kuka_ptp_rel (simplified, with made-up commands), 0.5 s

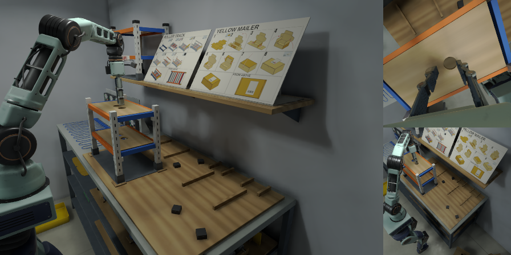R joints -15 29 32 70 -17 86 -120, 474 307 356, 2 -3 -100, -24 -97 3, 53. Torso joints 407. Base. Camera 70 -777 568, 59 75 -30, 79 -62 1

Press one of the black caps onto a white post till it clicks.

PTP_REL {A1 0.19, A2 -1.44, A3 -9.79, A4 -2.03, A5 4.33, A6 8.10, A7 35.82}
